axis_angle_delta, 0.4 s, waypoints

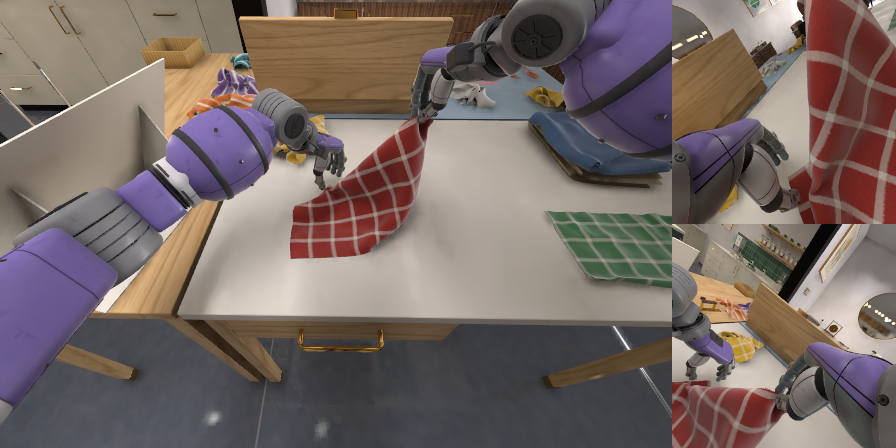R 612 -150 1027, 20 6 -98, 94 26 21, 0, tips 16 44 122, 22 57 125, 4 54 124, -12 52 122. L 661 14 847, 1 -1 -100, -81 58 -2, 43, tips 15 -18 124, 21 -77 125, 4 -77 125, -13 -77 122. Base. Head 0 50. Camera 180 0 1250, 64 0 -77, 0 -100 0

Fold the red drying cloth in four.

right position: 0.0 0.0 0.1; rotation: -0.02 -0.69 -0.72 0.2; thumb: 0.1 0.9 -0.4; index: -0.1 -0.9 -0.3; middle: 0.0 -0.2 -0.1; ring: 0.0 0.0 0.0
left position: -0.4 -0.6 -0.5; rotation: 0.59 0.07 0.81 0.5; gripper: 4.4; thumb: 0.0 0.1 0.0; index: -0.1 0.0 0.0; middle: 0.0 0.0 0.0; ring: 0.0 0.0 0.0
head: 0.1 -0.2
